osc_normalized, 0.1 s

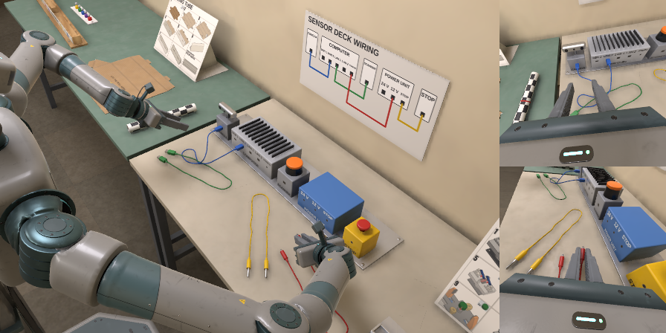R 681 -266 58, 25 76 -60, 95 -30 1, 11. L 611 318 165, 76 0 -65, 1 -100 0, 45. Base. Camera 84 -841 1100, 43 60 -68, 81 -58 -1

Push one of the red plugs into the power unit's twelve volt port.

[0.011, 0.040, 0.042, 0.042, -0.017, -0.098, 0.99, 0.000, 0.000, 0.000, 0.000, 0.000, 0.000, 0.30, 0.000, 0.000, 0.000]
